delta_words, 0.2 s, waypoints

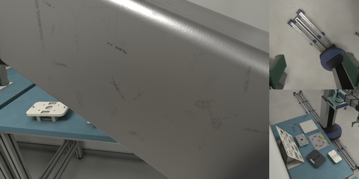R -298 147 273, -1 100 1, 76 0 65, 96. Base. Camera 1279, 0 46 89, 100 0 0

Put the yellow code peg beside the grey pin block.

R right 25 down 8 away 56 cw 23 B500500500
